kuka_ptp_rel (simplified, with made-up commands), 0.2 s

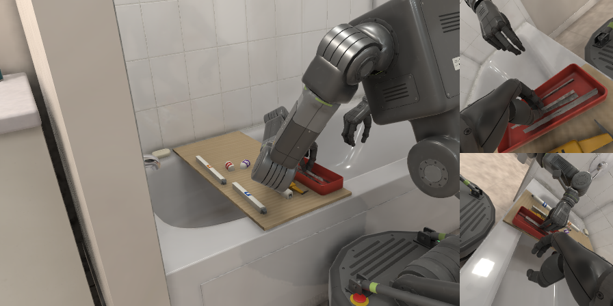R joints 20 41 -12 122 67 -77 -47, 403 -195 114, 0 0 -100, 24 97 0, 34, tips 15 22 124, 24 71 125, 6 71 125, -10 40 66, -21 39 59. L joints 49 17 -46 93 58 -75 -53, 464 -4 53, 0 1 -100, 11 99 1, 0, tips 15 -38 125, 23 -51 125, 6 -51 125, -10 -41 62, -21 -40 56. Torso joints 52. Base. Camera -392 860 660, 77 -50 -41, -57 -82 -8

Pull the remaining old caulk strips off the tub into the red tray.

R: PTP_REL {A1 -1.64, A2 1.00, A3 1.60, A4 0.34, A5 0.73, A6 0.75, A7 -0.09}
R: GRIP(34.1)
L: PTP_REL {A1 -0.34, A2 -0.11, A3 -0.15, A4 -1.00, A5 -0.06, A6 0.81, A7 -0.88}
L: SET_thumb({thumb_x -0.1, thumb_y 5.7, thumb_z 1.3})
L: SET_index({index_x 1.0, index_y -2.9, index_z 1.0})
L: SET_middle({middle_x 0.0, middle_y -2.9, middle_z 1.0})
